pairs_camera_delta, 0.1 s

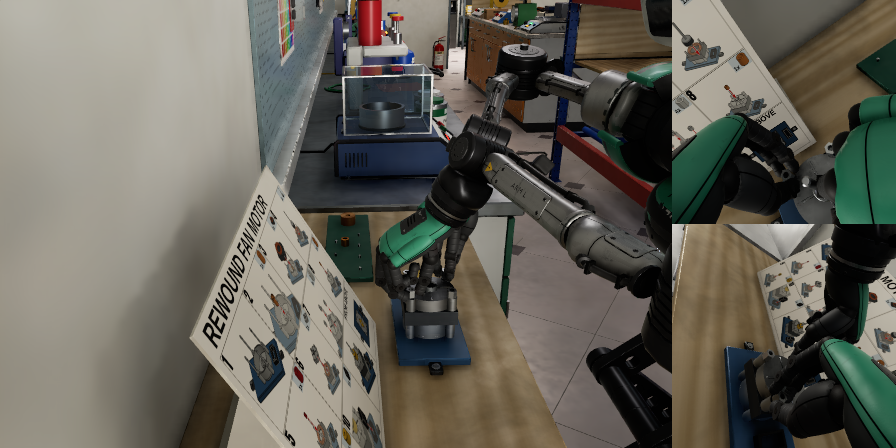R 169 68 886, -12 96 26, -55 16 -82, 3, tips 15 38 124, 24 57 125, 6 56 125, -10 40 62, -21 40 56. L 107 91 833, 17 85 51, 98 -12 -13, 6, tips 15 -36 124, 24 -55 125, 6 -59 125, -10 -40 66, -21 -39 59. Base. Camera 1363, -3 -92 -39

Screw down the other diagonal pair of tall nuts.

R: position x=+1 y=+1 z=-1 rotation rx=-2.8 ry=+20.6 rz=+5.3 grip=-3 thumb thumb_x=+2 thumb_y=+12 thumb_z=-4 index index_x=-2 index_y=-6 index_z=-2 middle middle_x=+0 middle_y=-6 middle_z=-2 ring ring_x=+0 ring_y=+0 ring_z=-3 little little_x=+1 little_y=-1 little_z=-1 | L: position x=+0 y=+1 z=-2 rotation rx=+4.1 ry=+18.1 rz=+10.9 grip=-6 thumb thumb_x=+1 thumb_y=-10 thumb_z=-3 index index_x=-1 index_y=+3 index_z=-1 middle middle_x=+0 middle_y=+5 middle_z=-2 ring ring_x=+0 ring_y=+0 ring_z=-3 little little_x=+1 little_y=+0 little_z=-3 | base forward=+0 left=+0 turn_left=+0.0
